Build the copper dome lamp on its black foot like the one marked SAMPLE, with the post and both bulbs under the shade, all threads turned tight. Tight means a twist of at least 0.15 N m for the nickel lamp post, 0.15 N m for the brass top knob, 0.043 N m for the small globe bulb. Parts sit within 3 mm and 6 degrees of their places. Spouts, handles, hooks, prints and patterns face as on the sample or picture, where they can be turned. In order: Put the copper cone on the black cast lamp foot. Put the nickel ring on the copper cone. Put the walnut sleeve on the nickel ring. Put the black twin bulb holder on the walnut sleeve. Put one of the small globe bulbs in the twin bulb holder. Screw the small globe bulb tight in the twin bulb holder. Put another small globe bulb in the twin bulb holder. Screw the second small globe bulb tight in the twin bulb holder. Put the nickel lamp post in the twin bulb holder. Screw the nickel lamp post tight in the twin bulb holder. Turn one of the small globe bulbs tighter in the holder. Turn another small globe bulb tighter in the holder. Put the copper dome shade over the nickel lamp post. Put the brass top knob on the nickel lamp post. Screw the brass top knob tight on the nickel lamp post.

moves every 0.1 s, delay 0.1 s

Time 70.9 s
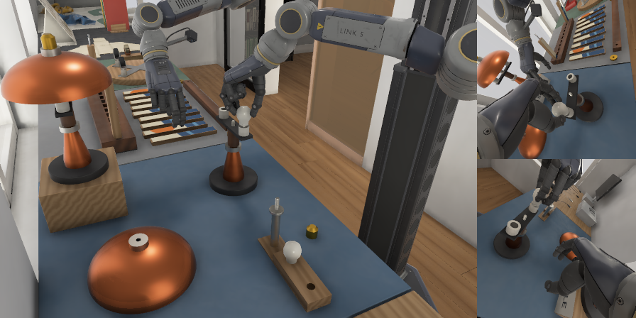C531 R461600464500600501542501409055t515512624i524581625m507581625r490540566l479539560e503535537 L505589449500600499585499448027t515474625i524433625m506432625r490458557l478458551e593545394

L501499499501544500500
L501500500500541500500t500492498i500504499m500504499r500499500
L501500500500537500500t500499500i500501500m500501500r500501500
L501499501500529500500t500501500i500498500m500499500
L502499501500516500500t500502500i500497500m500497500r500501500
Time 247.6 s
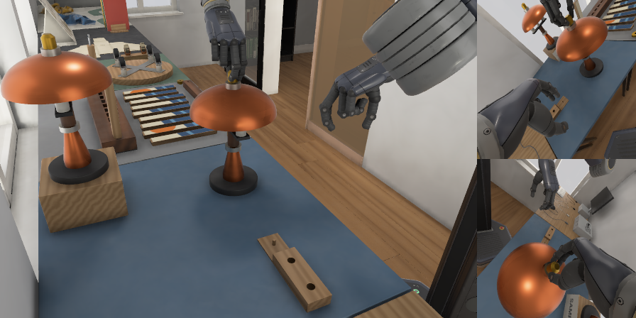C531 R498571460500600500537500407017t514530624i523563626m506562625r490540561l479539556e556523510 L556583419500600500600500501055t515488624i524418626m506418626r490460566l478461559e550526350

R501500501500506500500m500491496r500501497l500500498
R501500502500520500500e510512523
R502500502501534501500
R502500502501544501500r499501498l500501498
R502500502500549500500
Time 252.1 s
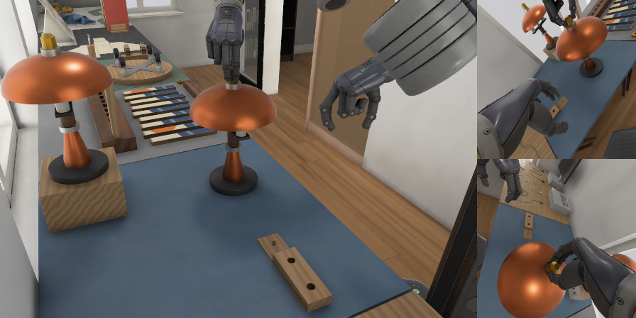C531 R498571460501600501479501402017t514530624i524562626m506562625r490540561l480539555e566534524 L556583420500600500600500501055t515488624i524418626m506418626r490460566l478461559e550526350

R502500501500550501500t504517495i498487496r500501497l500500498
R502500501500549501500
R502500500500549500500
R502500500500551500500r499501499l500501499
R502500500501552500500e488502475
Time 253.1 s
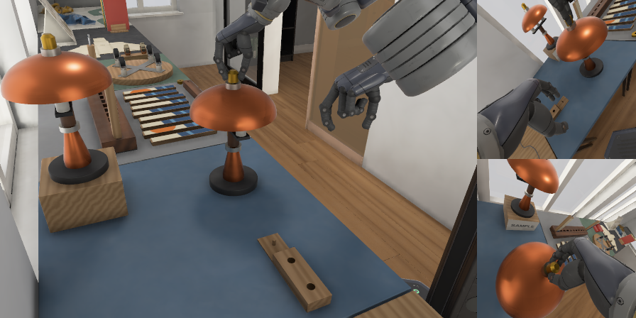C531 R499571460501600500409500542019t514528625i525562626m506562625r490542557l479540552e567543511 L556583419500600500600500501055t515488624i524418626m506418626r490460566l478461559e550526350

R501500501500503500500t501497500i500504500m500504500
R501499501500497500500t501494500i499508500m500507500r500499502l501500502
R501499500500485500500t500496500i499505500m500505500r499501504l501499503e503499514
R502500500500473500500t500498500i499503499r499500505l500500505
R502500502500461500500i499500499l500500503
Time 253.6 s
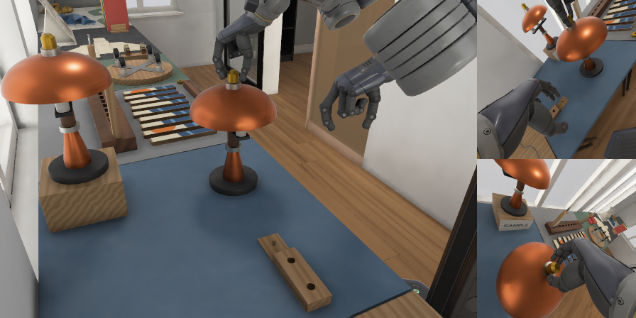C531 R499572460500600500410500543033t515523625i524571626m506570625r491541559l479539554e566542511 L556583419500600500600500501055t515488624i524418626m506418626r490460566l478461559e550526350

R502500502500453500500t500501500l500500502e515502534
R501499501500449500500r500500502l500500502
R501498501499448500500m501500500r500500502
R501498501499450500500r500500502
R500499501499452500500r500500502l501500501
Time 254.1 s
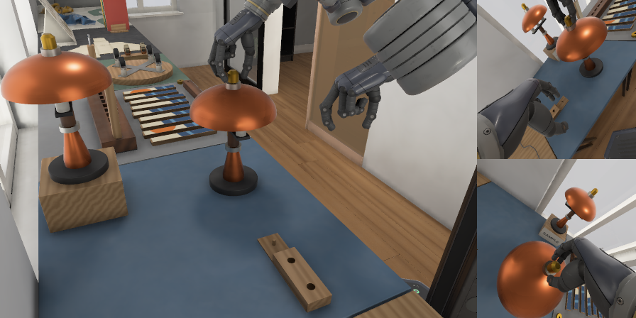C531 R499572460501600501405501469032t515523625i523571625m506570625r490541563l478539558e573542526 L556583420500600500600500501055t515488624i524418626m506418626r490460566l478461559e550526350

R500499500499452500500
R500499500499451500500
R501499500499450500500
R501499500499449500500
R501498499499452500500t500506500i500495500m500495500
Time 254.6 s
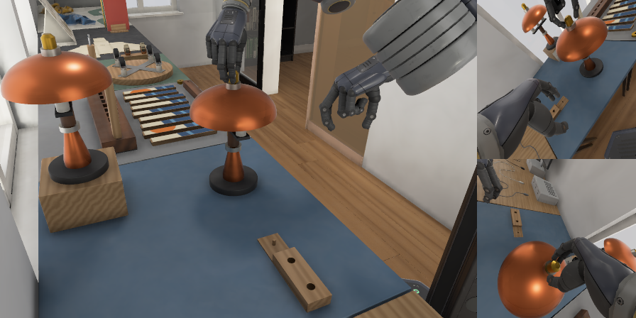C531 R499572461501600501476501403032t515523625i523571625m507570625r490541566l479539559e566534525 L556583420500600500600500501055t515488624i524418626m506418626r490460566l478461559e550526350

R501498499500459501500
R502499500500472501500t500506500i500495500m500494500
R502499501500487500500t500505500i500495500m500494500
Rt500500499i500495500m500494500
Rt500502499i500499500m500499499
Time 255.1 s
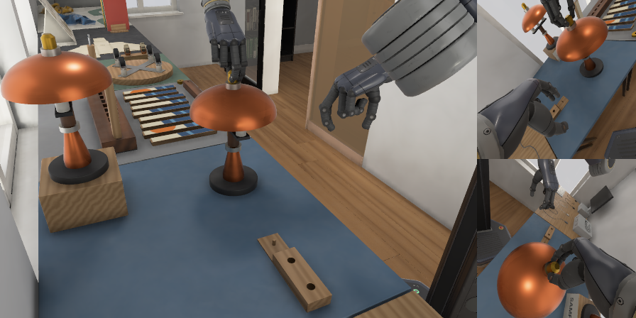C531 R498571460500600500537500407021t515529625i523565626m507564626r490541566l479539559e556523510 L556583419500600500600500501055t515488624i524418626m506418626r490460566l478461559e550526350

Rt501510498i500498499m499496498l500500499
R501501502500508500500t501516496i499495498m499494497r500500497l500500498e504502510
R502500501500521500500t502519494i499492497m499491496l501500497
R502500501500534501500i499491497r500500497
R502500501500545501500m500491496r500500497l501501497
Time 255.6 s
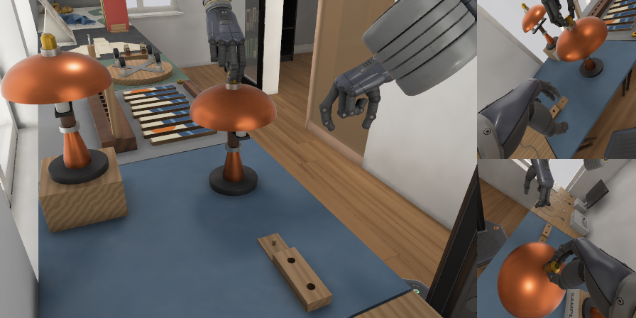C531 R498572460501600500523500403018t515531624i524564625m506563625r490541563l479539557e558525515 L556583419500600500600500501055t515488624i524418626m506418626r490460566l478461559e550526350

R502499501500550500500t502517495
R503500500500550500500r500500497l500500498
R502500500500550500500r500500497l500500498e521524508
R502499500500550500500
R502499500500550500500
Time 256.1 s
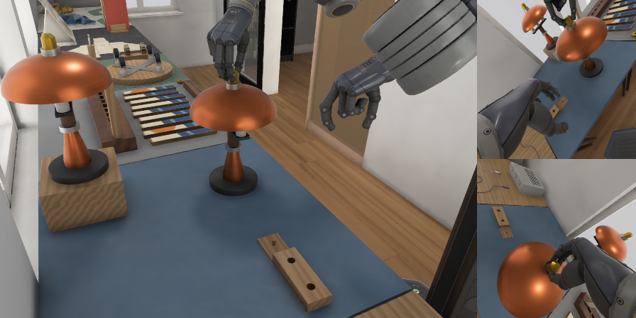C531 R499572460500600501439501421017t514531624i524564625m506563625r490540559l479540554e572540528 L556583420500600500600500501055t515488624i524418626m506418626r490460566l478461559e550526350

R502500500500551500500t503517495r500501498l500501498
R501500499500552500500
R501500499501552500500
R501499500501550500500t501511497i499495499m500495498
R500499500501543500500t500502500i500499500m500499500r500500501l500500501e483492468
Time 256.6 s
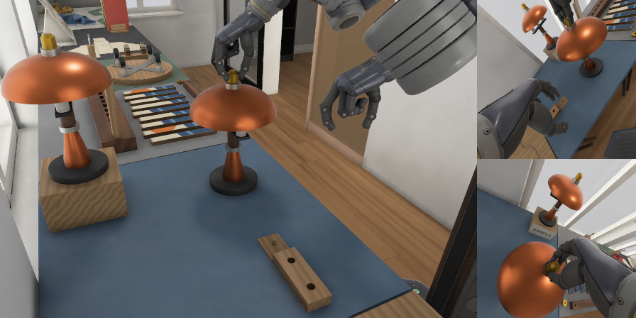C531 R499572460500600499400500504017t515531624i524564625m506563625r490541557l479541551e572545519 L556583420500600500600500501055t515488624i524418626m506418626r490460566l478461559e550526350

R500499500501532500500t500499500i500501500m500501500
R501500500501519500500t501498500i500503500m500503500
Rt501498500i500505500m500504500
R501500501501500499500t501495500i500506500m500506500r500499501l500499501
R501499501500493499500t501495499i500503500r500500503l501499504
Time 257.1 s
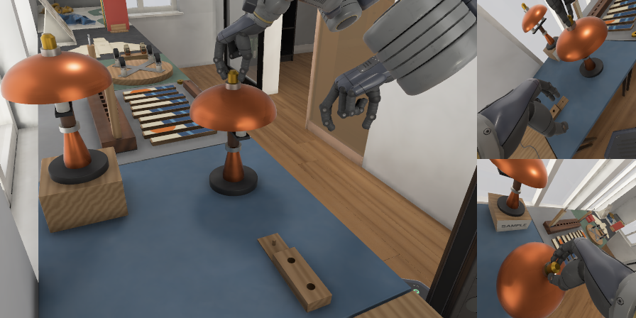C531 R499572460499600500414500551024t514527625i524567625m506566625r490541558l478541552e567543508 L556583419500600500600500501055t515488624i524418626m506418626r490460566l478461559e550526350

R502499501500480500500r500500504l500499503
R502500501500468500500t500499500i499500500r500500503e511504527
R502500502500458500500l500500502
R502500502500452499500r500500502
R502499501499449500500
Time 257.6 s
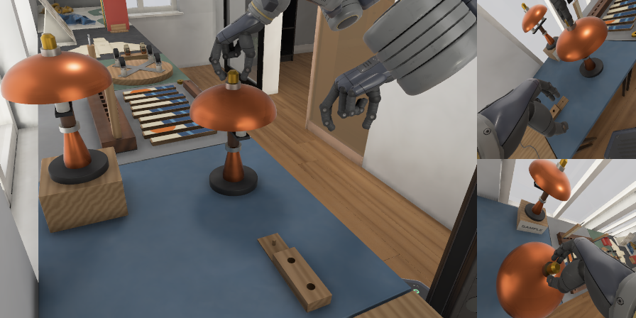C531 R499572460500600501400500509033t515523624i524570625m507571626r491541562l478539556e571545518 L556583419500600500600500501055t515488624i524418626m506418626r490460566l478461559e550526350

R501499501499449500500r500500502l500500502e505492524
R500499501499451500500r499500502
R500499501499451500500
R500499500499451500500r500500502l501500501
R501499500499451500500
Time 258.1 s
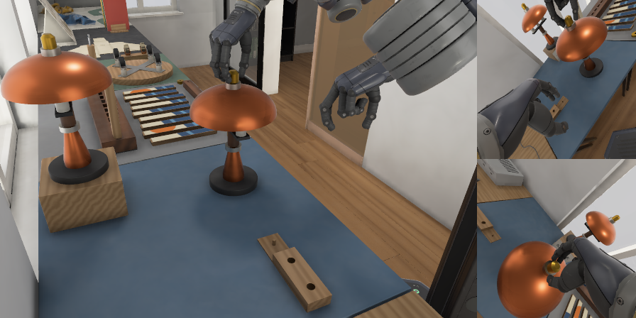C531 R499572461500600501434501425032t515523625i523570625m507571626r490541565l478539559e572541528 L556583420500600500600500501055t515488624i524418626m506418626r490460566l478461559e550526350

R501499500500451500500
R501498500500451500500t500506500i500496500m500494500
R501498499499457500500
R501499499499466500500t500506500i500496500m500494500
R502499500500479500500t500505500i500496500m500494500
